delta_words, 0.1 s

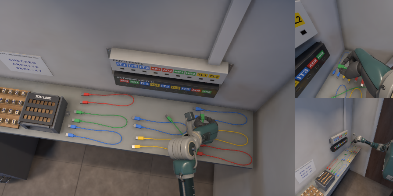R 211 1018 333, -3 73 68, 100 4 -1, 2, tips 16 36 124, 16 60 125, 6 45 63, -10 43 56, -22 42 51. Base. Camera 2076, 0 93 38, 100 0 0

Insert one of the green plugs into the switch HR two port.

R right 9 up 3 away 37 tipnear 1 cw 6 close 2t501508498i501493498m500500500r500500500l500500500 B500500500
